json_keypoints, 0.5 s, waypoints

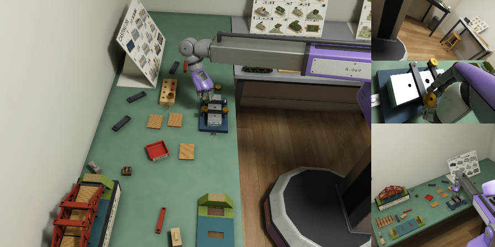R 724 -141 80, 0 0 -100, -64 77 0, 23, tips 15 28 122, 24 65 123, 6 66 123, -8 32 78, -18 32 70. Base. Camera 758 807 975, 3 -66 -75, -100 -7 2
{"arm": {"points": [724.3, -141.1, 199.6, 737.4, -157.9, 79.5, 710.2, -124.9, 79.6], "thumb": [14.9, 27.8, 121.7], "index": [23.5, 65.4, 122.7], "middle": [6.1, 65.7, 122.9], "ring": [-8.5, 31.8, 78.2], "little": [-18.1, 32.3, 70.2]}, "base": [0.0, 0.0, 0.000]}

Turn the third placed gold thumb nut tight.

{"arm": {"points": [725.8, -143.4, 199.3, 725.0, -155.1, 79.3, 724.1, -131.9, 79.3], "thumb": [16.9, 45.3, 115.6], "index": [22.6, 56.9, 120.9], "middle": [6.2, 55.9, 119.2], "ring": [-8.5, 30.8, 74.2], "little": [-17.1, 31.3, 67.2]}, "base": [-0.2, 0.0, 0.000]}
